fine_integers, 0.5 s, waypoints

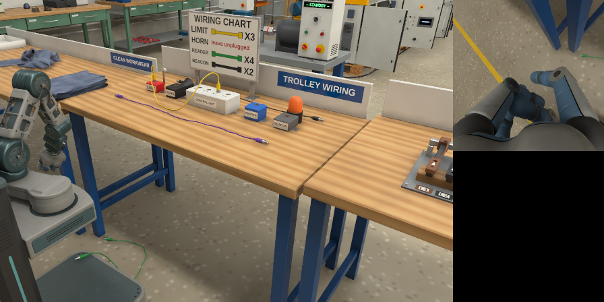R 291 421 602, 11 60 -79, -15 -77 -62, 0, tips 0 22 127, 18 0 158, 0 -18 95, -17 0 157. Base. Camera -477 -1098 1468, 73 50 -46, 57 -82 0
29059,42105,60227,-24691,2349,-790,0,0,2236,12722,1762,0,15758,0,-1792,9530,-1748,0,15739,0,0,0

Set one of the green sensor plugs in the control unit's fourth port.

29040,42091,48299,-24688,2350,-798,0,0,2849,12027,1789,0,15783,0,-2345,9714,-1782,0,15752,0,0,0
